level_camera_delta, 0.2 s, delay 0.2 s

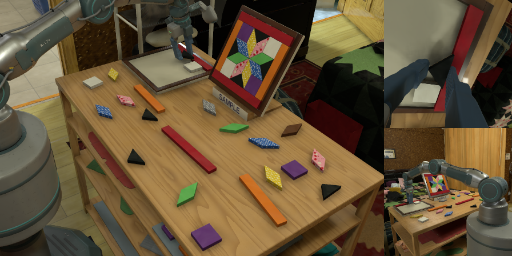R -2 789 1537, 19 97 13, 80 -23 56, 37. Base. Camera 840, 1 61 79, 100 -2 0

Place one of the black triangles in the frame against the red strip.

R501512500500500500496
